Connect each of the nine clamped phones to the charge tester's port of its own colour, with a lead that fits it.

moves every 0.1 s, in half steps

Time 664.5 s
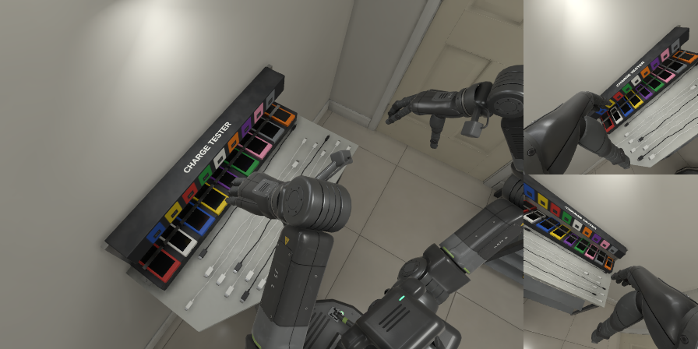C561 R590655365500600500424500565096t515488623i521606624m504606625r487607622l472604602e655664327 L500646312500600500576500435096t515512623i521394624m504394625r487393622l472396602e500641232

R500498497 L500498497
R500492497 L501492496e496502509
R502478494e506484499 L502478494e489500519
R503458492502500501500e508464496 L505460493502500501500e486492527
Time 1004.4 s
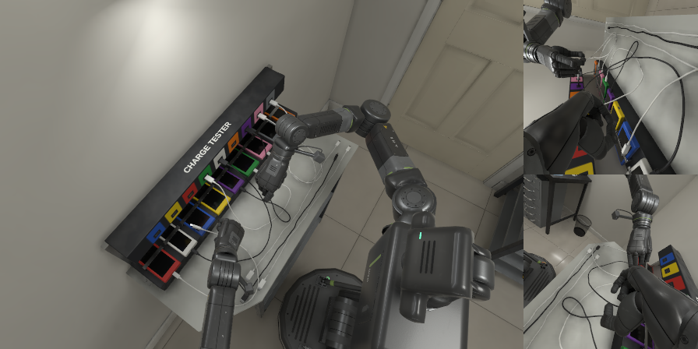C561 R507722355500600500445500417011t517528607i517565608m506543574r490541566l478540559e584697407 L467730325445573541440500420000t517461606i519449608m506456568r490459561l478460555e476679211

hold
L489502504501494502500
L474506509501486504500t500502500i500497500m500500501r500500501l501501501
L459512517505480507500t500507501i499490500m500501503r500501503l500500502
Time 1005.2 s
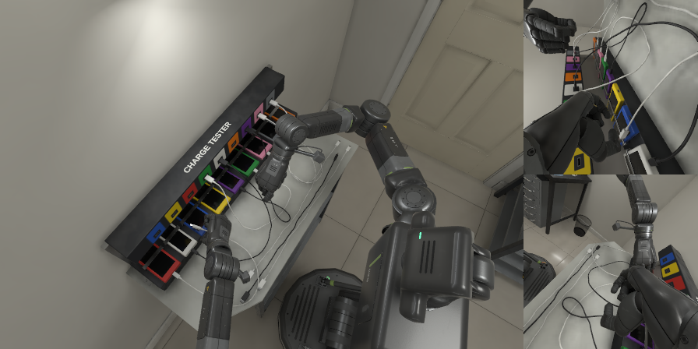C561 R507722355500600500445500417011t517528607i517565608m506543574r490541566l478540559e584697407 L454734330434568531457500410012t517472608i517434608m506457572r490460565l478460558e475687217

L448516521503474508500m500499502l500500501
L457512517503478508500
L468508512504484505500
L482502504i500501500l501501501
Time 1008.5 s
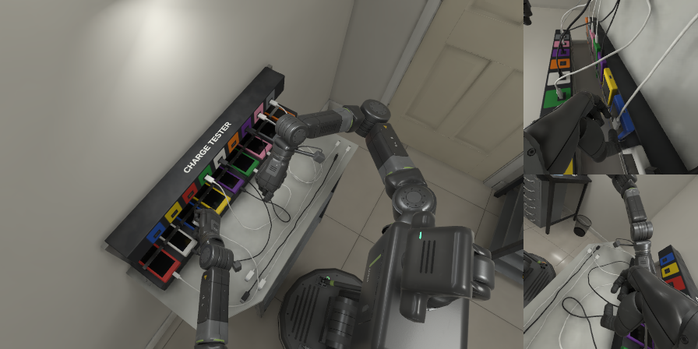C561 R507722355500600500445500417011t517528607i517565608m506543574r490541566l478540559e584697407 L444742337428563529462499407012t517472606i517434608m506457574r490460566l479461560e476694225

L501510497
L501512497
L501510497
L501508497
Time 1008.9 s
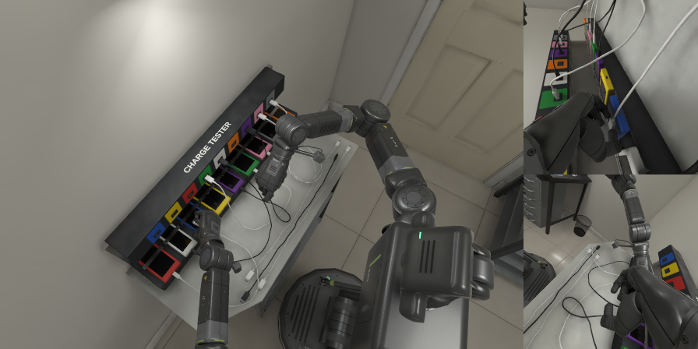C561 R507722355500600500445500417011t517528607i517565608m506543574r490541566l478540559e584697407 L444744337428563529462499407012t517472606i517434608m506457574r490460566l479461560e476695225

L501506497
L501506497
hold
hold
Lt501495500i501505500
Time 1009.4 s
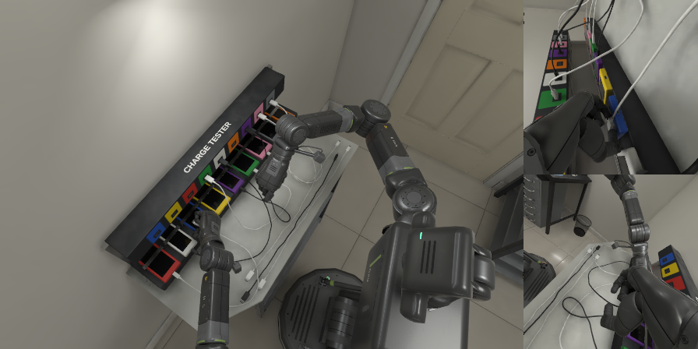C561 R507722355500600500445500417011t517528607i517565608m506543574r490541566l478540559e584697407 L444745337428563529462500407012t517472606i517434608m506457574r490460566l479461560e476696225

L501506497
hold
Li500505500
Li500505500
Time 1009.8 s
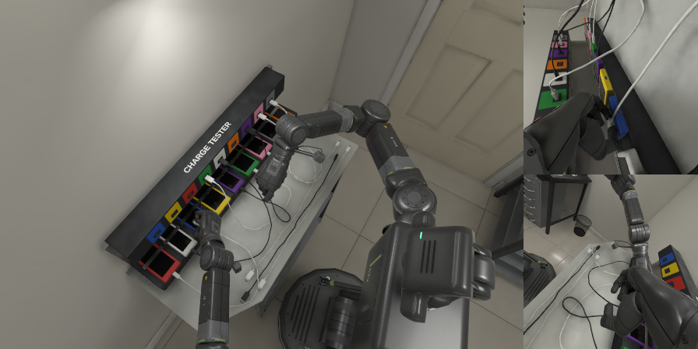C561 R507722355500600500445500417011t517528607i517565608m506543574r490541566l478540559e584697407 L445745337428563529462500408006t517468606i518438608m506457574r490460566l479461560e476696225

Lt500498500i501505500
Lt500501500i500502499
Lt501496498i501505497m500500498r500500498l500500498
Lt501492496i502509495m500500497r500500497
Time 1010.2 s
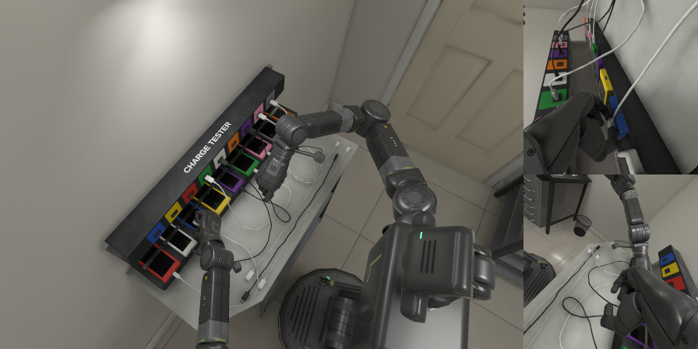C561 R507722355500600500445500417011t517528607i517565608m506543574r490541566l478540559e584697407 L445745337428563530462500408005t517468606i518439608m506457574r490460566l479461560e476696225

Lt501491496i502510495m500500497l501500497
Lt501491496i502511495m500500497r500500497
Lm500500497r500500497l501499497
L501504496m500500497
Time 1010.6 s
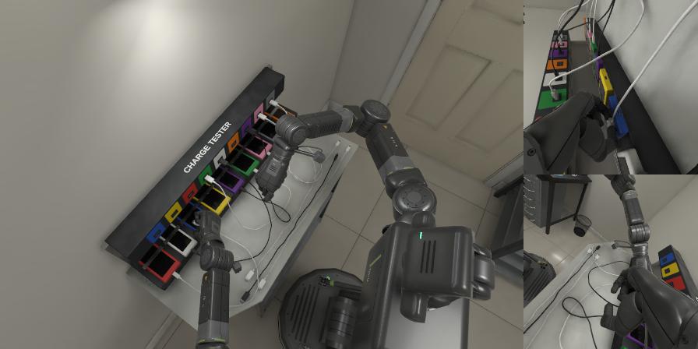C561 R507722355500600500445500417011t517528607i517565608m506543574r490541566l478540559e584697407 L445745337428563529462500408004t517466605i518439607m506456570r490460562l479461556e476696225

Lm500500497r500500497l500500498
L501500496m500500497r500500497l500500498
L501496496
L501490496m500500497r500499497l500499498
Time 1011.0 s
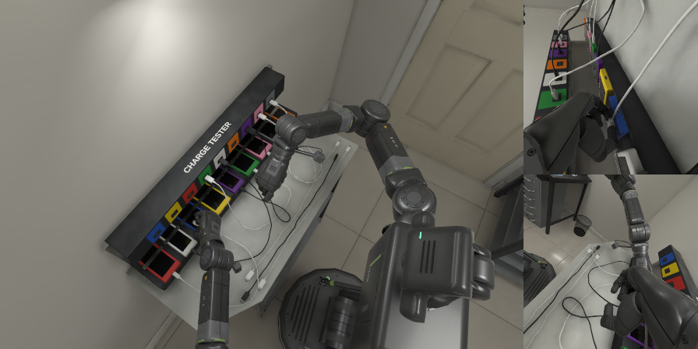C561 R507722355500600500445500417011t517528607i517565608m506543574r490541566l478540559e584697407 L444745337428563529462500407004t518467606i518440608m506456566r490460559l479460553e476696225

L502482495
L506474494t501494497i502508496m500499497l500499498
L511472490t500497499i501505498r499499499
L517472488l500499499
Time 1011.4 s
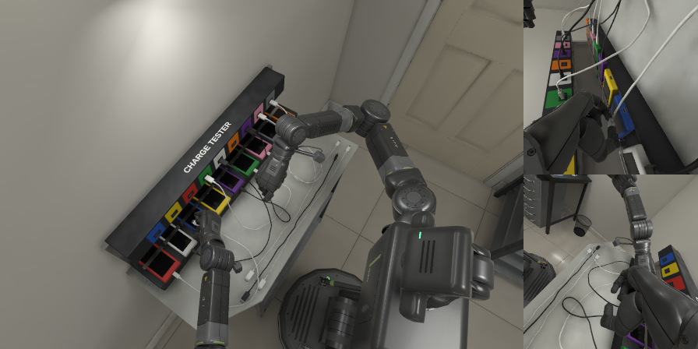C561 R507722355500600500445500417011t517528607i517565608m506543574r490541566l478540559e584697407 L446741336428563529462499407004t518467606i519440608m506455563r490459557l478459551e475694224

L521472486r500499499
L522472486r500499499
L522474484
L518480485
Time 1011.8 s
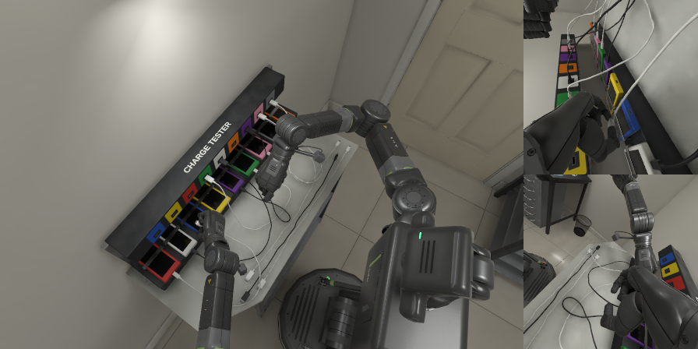C561 R507722355500600500445500417011t517528607i517565608m506543574r490541566l478540559e584697407 L449736334428563529462499407004t518467606i518440608m506455563r490458556l478458551e475692221

hold
hold
L501496497
hold
L502494499500502500500
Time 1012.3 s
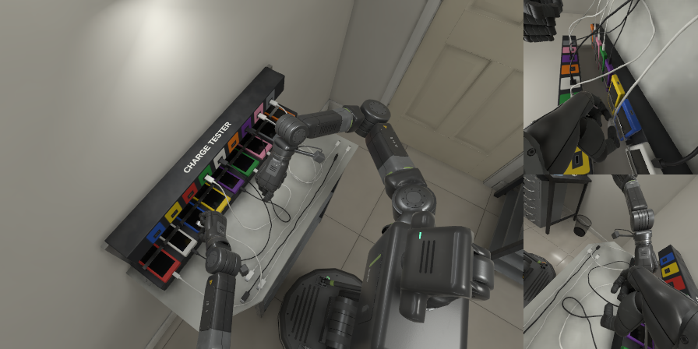C561 R507722355500600500445500417011t517528607i517565608m506543574r490541566l478540559e584697407 L450735333428563529462499407004t518467606i518440608m506455563r490458556l478458551e475691220

L504482505499506498500
L509464514497512497500
L517440524495520493500
L520426531492526490500
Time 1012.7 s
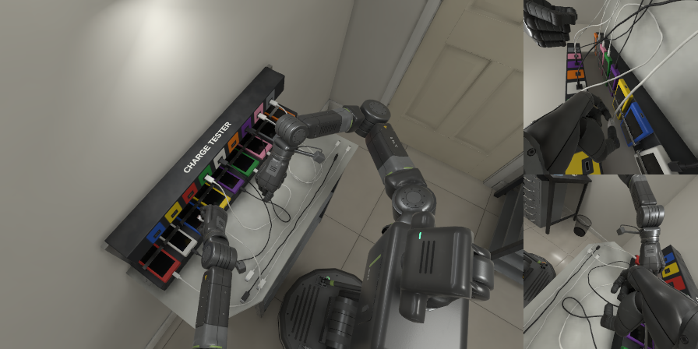C561 R507722355500600500445500417011t517528607i517565608m506543574r490541566l478540559e584697407 L452728337433566534454498411004t518467606i518440608m506455563r490458556l478458551e475684222

L510418539492526490500t500496498r500499500
L497426544495522491500
L484450538498516494500
L478474527i501506497
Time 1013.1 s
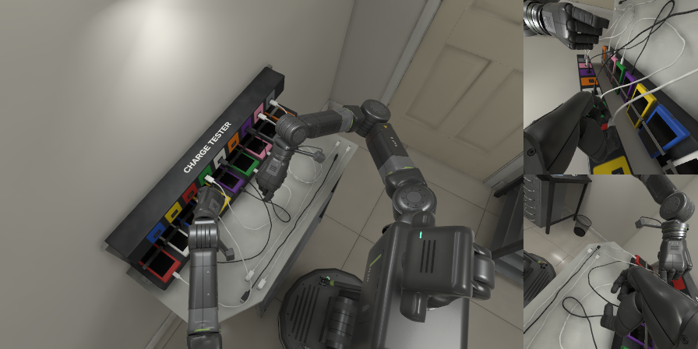C561 R507722355500600500445500417011t517528607i517565608m506543574r490541566l478540559e584697407 L451716345441570540442498418004t518467606i518440608m506455563r490457556l478458551e476674230

L483490512t500494497i501507496
Lt500495498i501506497
Lt500497499i501505498
hold
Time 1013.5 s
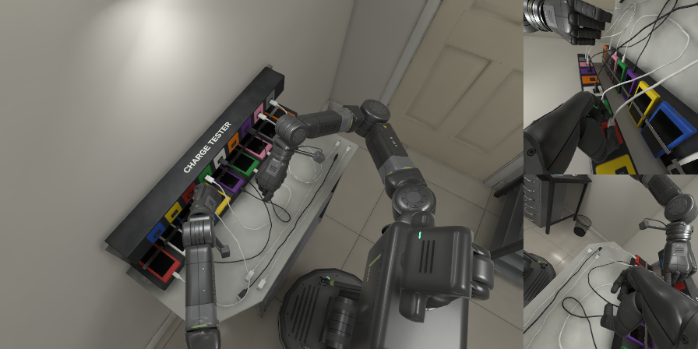C561 R507722355500600500445500417011t517528607i517565608m506543574r490541566l478540559e584697407 L450716346441570540442498419004t518467606i518440608m506455563r490457556l478458551e476675232

hold
hold
L496500499497500497500
L490498502496500495500
L489498504496500495500
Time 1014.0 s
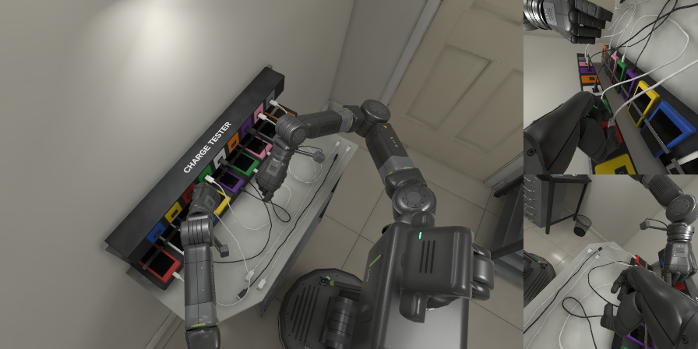C561 R507722355500600500445500417011t517528607i517565608m506543574r490541566l478540559e584697407 L449716346442572539442498419004t518467606i518440608m506455563r490457556l478458551e476676233

L491498503
hold
L500496500
hold
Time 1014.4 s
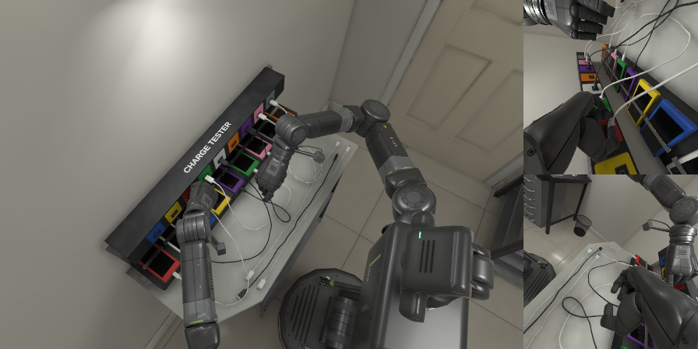C561 R507722355500600500445500417011t517528607i517565608m506543574r490541566l478540559e584697407 L447716347443573538442497419004t518467606i518440608m506455563r490457556l478458551e477676235

hold
L501498497
hold
Lt501494497i501507496m500500501
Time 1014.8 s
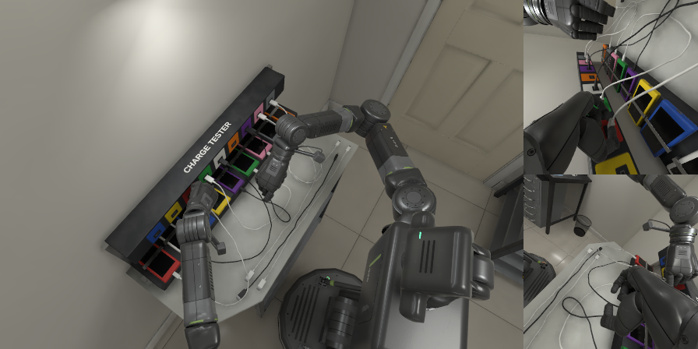C561 R507722355500600500445500417011t517528607i517565608m506543574r490541566l478540559e584697407 L448716347443573538442498419004t518467606i518440608m506455563r490457556l478458551e477676235

Lt501490495i502510494l500500501
L499498498t501488494i502512493e501494504
Lt501487494i503513493
Lm500500499l500500499
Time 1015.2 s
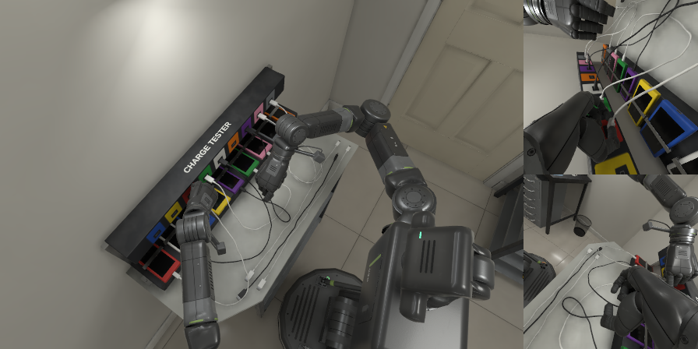C561 R507721355500600500445500417011t517528607i517565608m506543574r490541566l478540559e584697407 L447716347443573538442498419004t518467606i518440608m506455564r490457556l478458552e477676235

L497498499500502500500
Li500513492
L498500501
L496500499t502485493i500515491
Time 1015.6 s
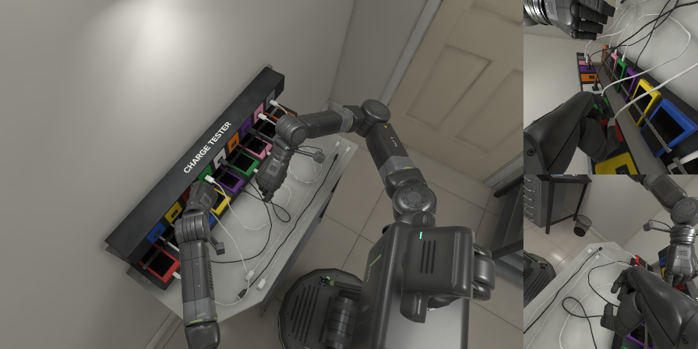C561 R507722355500600500445500417011t517528607i517565608m506543574r490541566l478540559e584697407 L447716348444573539441498419004t518467606i520440608m506455563r490457556l478458551e477676236

Lt502482490i502517489
L494498500500502500500t503479488i504520487
L494498500t502477485i505522485
L492500501t503475483i506524483
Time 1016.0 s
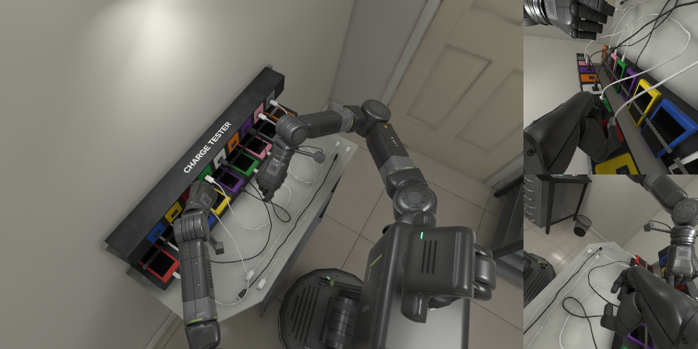C561 R507722355500600500445500417011t517528607i517565608m506543574r490541566l478540559e584697407 L447716348444573539440498420004t519467607i518440608m506455563r490457556l478458551e477677236

Lt502473481i506525481
L490500502
L490500502500500500500
hold
